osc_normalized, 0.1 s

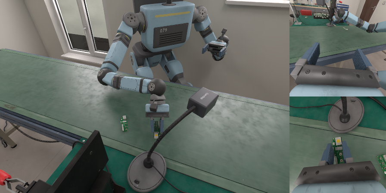R 762 -441 78, 61 -28 -74, -42 -91 0, 26. L 456 97 189, 42 -90 -9, -91 -42 -8, 94. Camera 1101 -645 594, -69 31 -65, 41 91 -1

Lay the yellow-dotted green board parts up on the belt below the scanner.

[0.066, 0.121, -0.024, 0.002, 0.000, -0.045, 0.62, 0.000, 0.000, 0.000, 0.000, 0.000, 0.000, -1.00]
